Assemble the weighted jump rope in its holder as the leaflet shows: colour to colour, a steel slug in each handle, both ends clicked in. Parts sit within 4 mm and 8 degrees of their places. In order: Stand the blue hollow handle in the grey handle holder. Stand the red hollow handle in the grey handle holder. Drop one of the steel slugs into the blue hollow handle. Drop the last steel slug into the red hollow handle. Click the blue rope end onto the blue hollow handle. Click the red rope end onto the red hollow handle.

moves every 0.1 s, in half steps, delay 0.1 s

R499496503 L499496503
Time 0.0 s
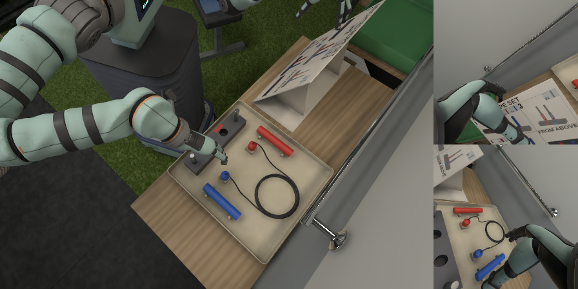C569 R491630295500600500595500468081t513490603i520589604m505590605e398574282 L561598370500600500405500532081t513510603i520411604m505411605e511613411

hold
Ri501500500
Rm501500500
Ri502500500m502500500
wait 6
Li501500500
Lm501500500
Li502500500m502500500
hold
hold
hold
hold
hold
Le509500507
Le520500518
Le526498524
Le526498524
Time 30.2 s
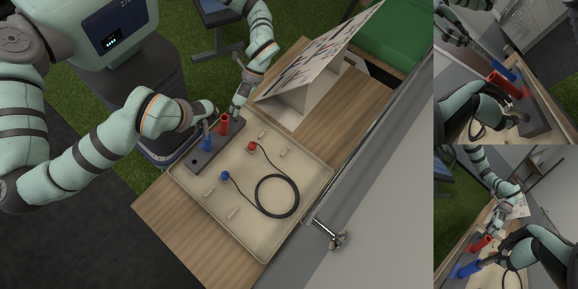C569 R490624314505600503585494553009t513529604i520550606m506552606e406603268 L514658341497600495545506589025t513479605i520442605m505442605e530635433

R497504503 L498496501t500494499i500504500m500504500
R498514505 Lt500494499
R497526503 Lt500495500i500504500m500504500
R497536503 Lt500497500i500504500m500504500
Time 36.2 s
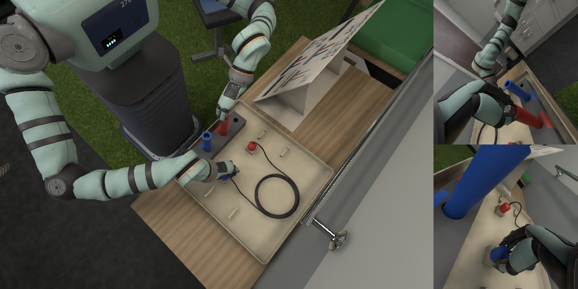C569 R504674291505599486594500535023t513522604i520557606m505557605e408629278 L504643330497600495545506589012t513473604i520450605m506448605e534627418

R499486503 Lt500505500i500494500m500495500
R497474503 L498496501t500502500i500497500m500498500
R495456504 L501482497501498497500t500507500i500492500m500493500
R493438509 L510472492500494496500t500509500i500491500m500491500
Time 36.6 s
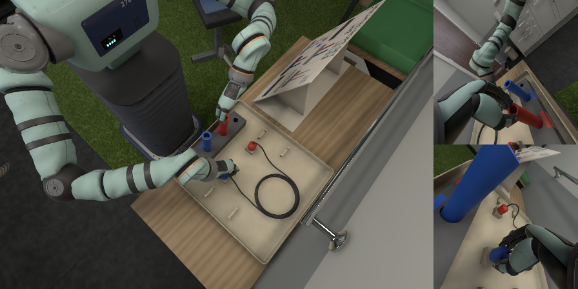C569 R504669291505599486594500535022t513522604i521556606m505556605e408626276 L504642330498600495544505589021t513477604i520444605m506443605e534626417

R487422518 L531482482500492494500
R483414528 L554500473499490492500t500505500
R482410532 L564518467498488490500
R481410533 L566534466500488489500
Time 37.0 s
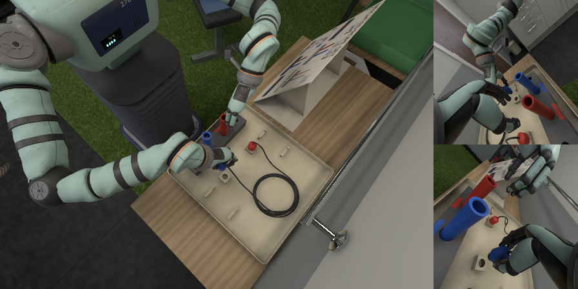C569 R501652296505599486594500535022t513522604i521556606m505556605e408617272 L515642324504600495538503592036t512485604i520436605m506436605e534624414

R479416536 L556552472500488489500
R478424536e507464491 L541564478498488490500e477540490
R475442542 L524572484498490490500
R472462545 L514574491498490490500
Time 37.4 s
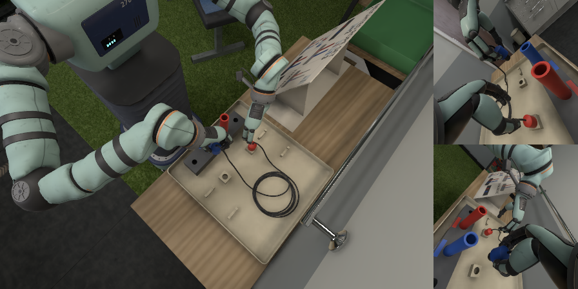C569 R496636304505599486594500535022t513522604i521556606m505556605e408609270 L525656318511599496531501595037t512485604i520436605m506436605e530630412

R472482545 L507556495499492492500
R474496544 L501534497
R479498534 L500516500499498498500
R487498522
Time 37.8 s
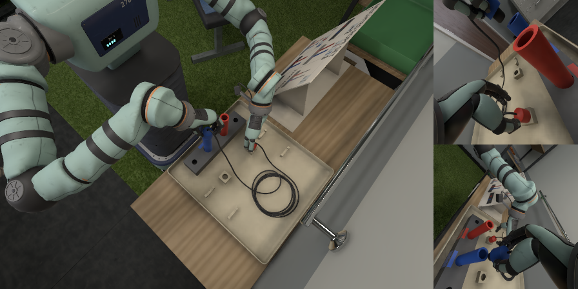C569 R491635313505599486594500535022t513522604i521556606m505556605e408607269 L526665317514599496527500596037t512485604i520436605m506436605e528635413

R494498511 L498498501
hold
hold
hold
R499500503t500514497i498493498m500494498 L500506500
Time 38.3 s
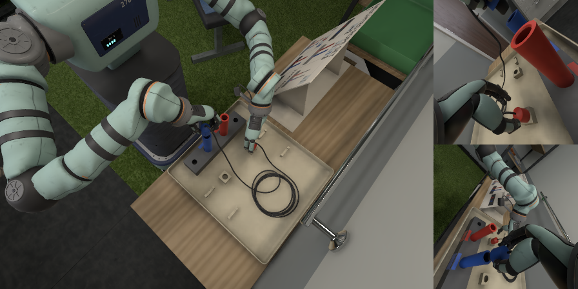C569 R490635314505599486594500535022t513522604i521556606m505556605e408607269 L526665317514599496527500596037t512485604i520436605m506436605e528635413

Rt501520494i498489497m500491496 L502516499
R501504502 L503528501
R501506502t502521494i498488497m500490496 L504534500t500497500i500503500m500503500
R498510501t502521493 L504528500t500495500i500505500m500505500
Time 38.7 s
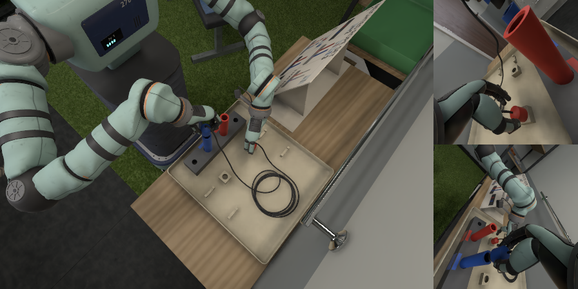C569 R490636314505599486594500535021t512523604i520556606m505556605e408608270 L527670317514599496527500596036t512485604i520436605m506436605e526638413

R498514501 L503518501i500505500m500505500
R499516503 L498508501t500496500i500505500m500505500
R499516503 Lt500496500i500505500m500505500
R498516501 Li500505500m500505500
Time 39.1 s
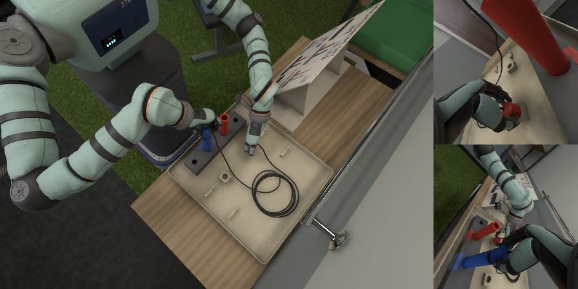C569 R491639314505599486594500535021t511523604i520556606m506556605e408610270 L527674317514599496527500596025t513480604i520443605m506442605e525639413

R500518500 Lt500501500m499500500
R500518500 Lt501493499i499503499m499503499
R498522501 Lt502485496i499506498m500506497
R498522501t505521493
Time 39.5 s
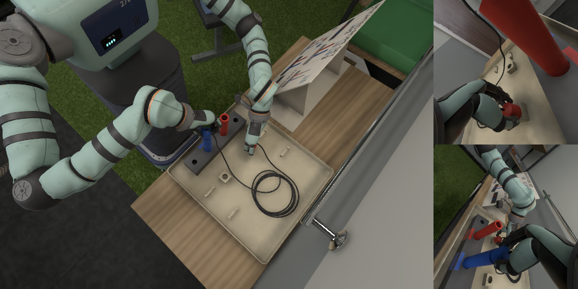C569 R491642315506599486594500535021t510523604i520555606m506556605e407612271 L527674317514599496527500596023t513479604i520445605m505444605e525639413

R497518499 Lt501485496i499507498m500507498
R499518498
hold
R499512498 Lm500508497
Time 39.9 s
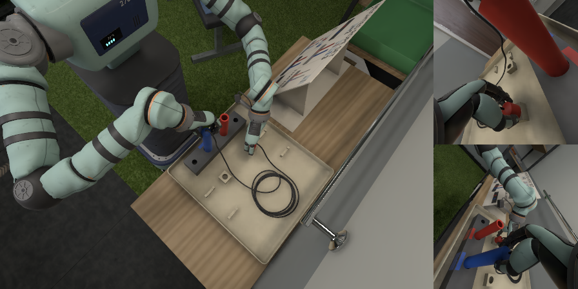C569 R491642315506599486594499535021t510522604i520555605m506555604e407613271 L527674317514599496527500596021t513478604i520445605m505444605e525639413

R497508499
R497502499
R498496501 Lt501485496i498508498
R498492501 Lt501484496m499508497
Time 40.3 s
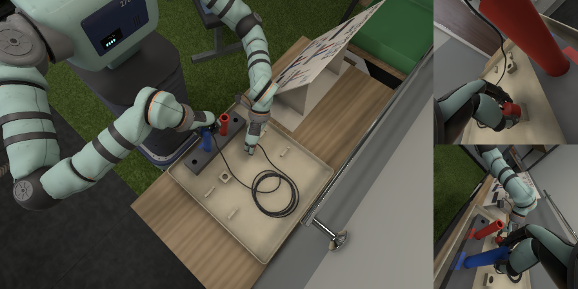C569 R491642314505599486594500535021t511522604i520555606m506555605e408612270 L527674317514599496527500596021t513478604i520445605m506444605e525639413

R498490501
R499490503t502521493 Lt501483495
hold
hold
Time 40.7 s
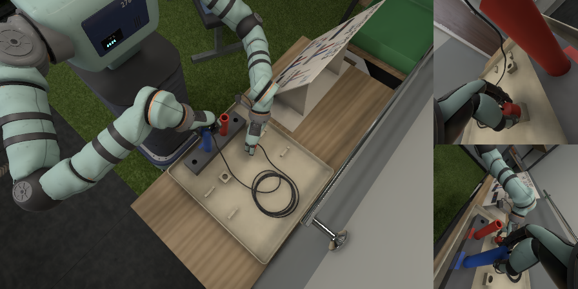C569 R491641314505599486594500535021t512522604i520556606m506556605e408611270 L528674317514599496527500596021t513478604i520445605m505444605e525639413

hold
R498498501t501519494i499490497m499491497 Lt501485496
R498500501t501514497i499493498m499494498 Lt501487497i499507498m500507498
R498502501t500505499i500498499m500498499 Lt501489497m500506498
